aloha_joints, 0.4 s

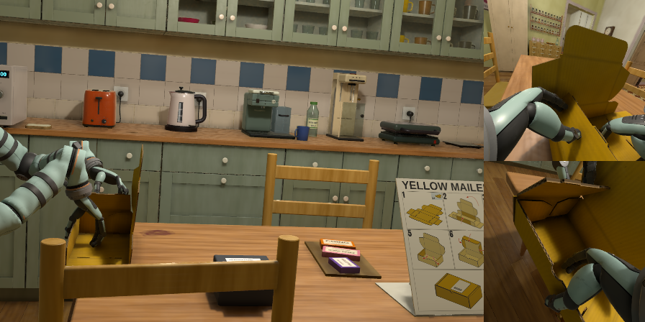R joints 51 13 -26 100 76 -136 77, 502 -48 26, -32 -11 -94, 88 33 -34, 54, tips 13 8 104, 18 73 105, 4 74 105. L joints 40 45 -26 114 63 -56 90, 549 80 112, 4 -82 -57, -100 -6 3, 45, tips 13 -16 106, 17 -72 107, 4 -77 105. Torso joints 158. Base. Camera 738 -1514 460, 11 98 -14, 99 -10 8
[0.699, 0.779, -0.458, 1.994, 1.104, -0.981, 1.575, 0.56, 0.013, -0.016, 0.106, 0.017, -0.072, 0.107, 0.004, -0.077, 0.105, 0.893, 0.236, -0.455, 1.739, 1.330, -2.373, 1.341, 0.66, 0.013, 0.008, 0.104, 0.018, 0.073, 0.105, 0.004, 0.074, 0.105, 0.158, 0.000, 0.000, 0.000]

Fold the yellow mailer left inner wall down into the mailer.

[0.846, 0.867, -0.565, 1.899, 1.387, -0.983, 1.241, 0.57, 0.013, -0.012, 0.105, 0.018, -0.069, 0.105, 0.004, -0.068, 0.105, 0.889, 0.234, -0.464, 1.707, 1.341, -2.383, 1.337, 0.66, 0.012, 0.009, 0.104, 0.018, 0.076, 0.106, 0.004, 0.076, 0.105, 0.157, 0.000, 0.000, 0.000]
